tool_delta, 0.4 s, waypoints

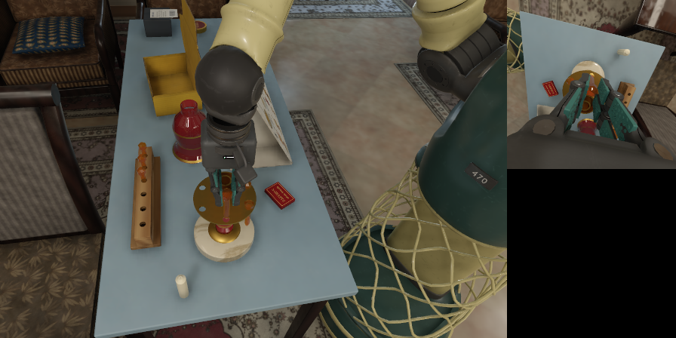R -13 480 360, 0 100 0, -99 0 -10, 17. Base. Camera 747, 6 76 65, 100 -7 0

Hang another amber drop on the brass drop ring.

R499499528500500500483 B500500500
